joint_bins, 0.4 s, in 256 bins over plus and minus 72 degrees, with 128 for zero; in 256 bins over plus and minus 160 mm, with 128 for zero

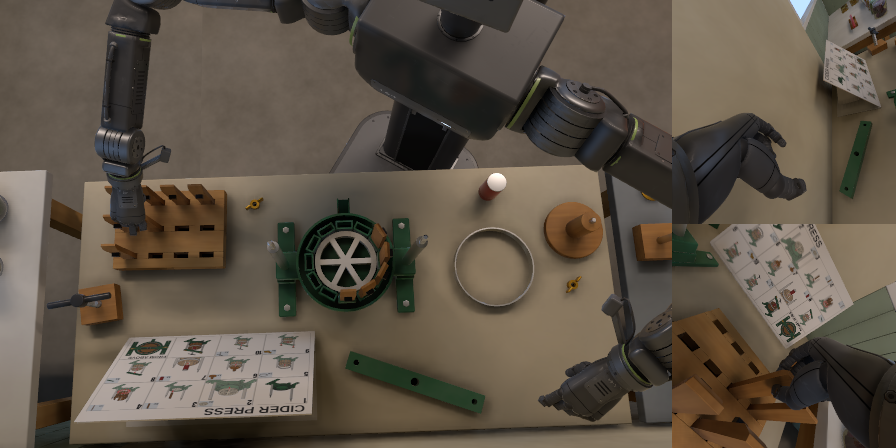R joints 83 74 -111 91 91 -24 -25, 526 -414 874, 12 -18 -98, 81 58 0, 7, tips 13 32 103, 19 52 103, 3 52 102, -8 33 55, -18 33 50. L joints 126 97 -104 116 96 -68 1, 432 399 1142, 10 -4 -99, -93 34 -11, 32, tips 13 -9 104, 13 -70 106, 5 -36 62, -9 -34 56, -18 -32 50. Torso joints 747. Base. Camera 550 77 2048, -18 -11 -98, -50 87 0

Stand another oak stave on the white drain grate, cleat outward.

134 134 141 139 158 102 80 0 128 128 128 128 128 128 128 128 128 128 128 128 128 128 128 128 128 128 128 128 128 128 102 128 128 128 128 128 128 128 128 128 128 128 128 128 128 128 128 128 128 128
